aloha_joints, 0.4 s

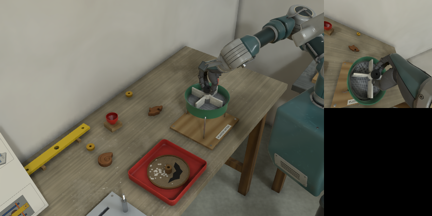R joints 100 28 -88 124 -115 101 -76, 457 7 176, 1 0 -100, 98 -19 1, 26, tips 14 24 125, 24 66 125, 6 63 125, -10 43 56, -22 42 51. Torso joints 587. Base. Camera -254 721 935, 62 -44 -65, -60 -80 -2
[1.753, 0.486, -1.538, 2.172, -2.012, 1.760, -1.330, 0.27, 0.014, 0.024, 0.125, 0.024, 0.066, 0.125, 0.006, 0.063, 0.125, -0.010, 0.043, 0.056, -0.022, 0.042, 0.051, 0.587, 0.000, 0.000, 0.000]

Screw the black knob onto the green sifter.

[1.790, 0.371, -1.575, 2.134, -1.979, 1.757, -1.245, 0.44, 0.015, 0.017, 0.125, 0.024, 0.075, 0.125, 0.006, 0.077, 0.125, -0.010, 0.041, 0.059, -0.021, 0.040, 0.054, 0.589, 0.000, 0.000, 0.000]
